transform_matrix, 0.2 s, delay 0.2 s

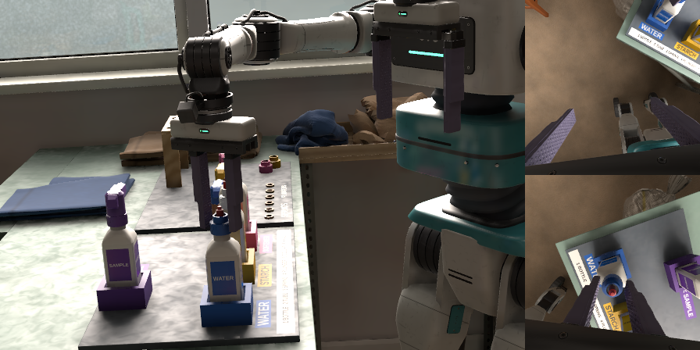R 582 -25 173, 0 0 -100, 45 -89 0, 42. L 361 187 333, 0 0 -100, 0 -100 0, 128. Base. Camera 1236 1092 610, -53 -80 -27, -82 57 -6
right matrix: 0.891 0.454 -0.003 0.582 0.454 -0.891 0.001 -0.025 -0.002 -0.003 -1.000 0.173; gripper: 0.042
left matrix: 1.000 0.001 0.001 0.361 0.001 -1.000 0.000 0.187 0.001 0.000 -1.000 0.333; gripper: 0.128
base: 0.000 0.000 0.000

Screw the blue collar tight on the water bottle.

right matrix: 0.982 0.191 -0.004 0.582 0.191 -0.982 0.001 -0.025 -0.003 -0.002 -1.000 0.173; gripper: 0.029
left matrix: 1.000 0.001 0.000 0.361 0.001 -1.000 -0.001 0.187 0.000 0.001 -1.000 0.333
